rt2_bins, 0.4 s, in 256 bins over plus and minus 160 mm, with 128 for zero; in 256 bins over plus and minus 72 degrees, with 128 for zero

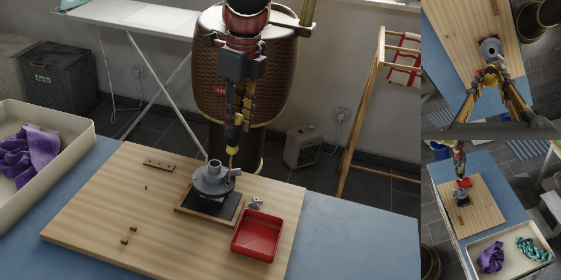R 621 215 287, 0 0 -100, -98 20 0, 31. Camera 1292 459 759, -74 -33 -59, -44 90 4

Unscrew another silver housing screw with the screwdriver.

0 124 126 128 128 128 220 255
